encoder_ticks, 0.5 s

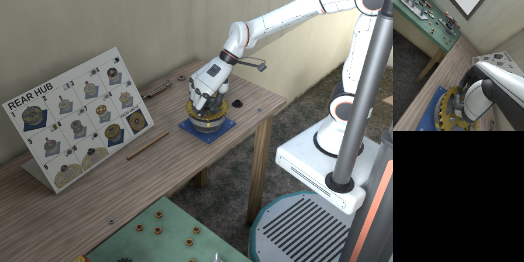R joints -27 -5 129 38 52 -117, 394 319 92, 14 6 -99, -7 100 5, 3, tips 25 49 155, 26 84 156, 9 62 106, -14 57 94, -31 55 85. Torso joints 394. Base. Camera -481 1053 957, 61 -47 -64, -62 -78 -1
1735,1989,3511,2477,2636,716,3,25,49,155,26,84,156,9,62,106,-14,57,94,-31,55,85,394,0,0,2048

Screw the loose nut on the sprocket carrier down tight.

1738,1996,3504,2473,2653,692,0,24,55,155,26,80,157,9,62,106,-14,57,94,-30,55,85,394,0,0,2048
